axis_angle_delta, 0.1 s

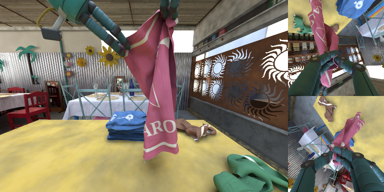R 463 -65 1256, 59 6 -81, -72 50 -49, 0, tips 0 -12 144, 12 1 144, -12 0 146. L 472 59 1177, 55 -65 -52, 83 49 27, 0, tips 0 3 145, 12 -2 147, -12 -5 148. Base. Head 0 10. Camera 201 0 1097, 98 0 -17, 0 -100 0

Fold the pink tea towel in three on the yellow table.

right position: 0.0 -0.1 0.0; rotation: 0.07 0.13 0.99 7.6; thumb: 0.0 2.1 -1.1; index: 0.0 -1.5 -0.9; middle: 0.0 -1.8 -1.0
left position: -0.2 0.7 1.6; rotation: 0.92 0.07 -0.39 7.6; thumb: 0.0 -2.4 -1.5; index: 0.0 2.0 -1.1; middle: 0.0 2.3 -1.2
head: 0.0 0.1
